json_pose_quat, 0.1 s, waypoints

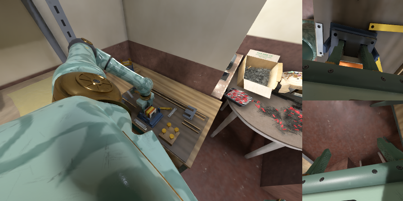R 370 -187 976, 0 -1 -100, 0 100 -1, 110. L 273 452 879, 1 0 -100, 94 35 1, 41. Base. Head 60 48. Camera 85 68 1437, 34 58 -74, 86 -51 0
{"right": {"position": [0.370, -0.187, 0.976], "rotation": [0.001, -0.001, 1.000, -0.003], "gripper": 0.110}, "left": {"position": [0.273, 0.452, 0.879], "rotation": [0.002, 0.571, 0.821, 0.004], "gripper": 0.041}, "base": [0.000, 0.000, 0.000], "head": [1.039, 0.835]}

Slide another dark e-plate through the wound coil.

{"right": {"position": [0.371, -0.187, 0.977], "rotation": [0.000, 0.000, 1.000, 0.000]}, "left": {"position": [0.272, 0.452, 0.879], "rotation": [-0.002, 0.575, 0.818, 0.004], "gripper": 0.037}, "base": [0.000, 0.000, -0.001], "head": [1.038, 0.835]}
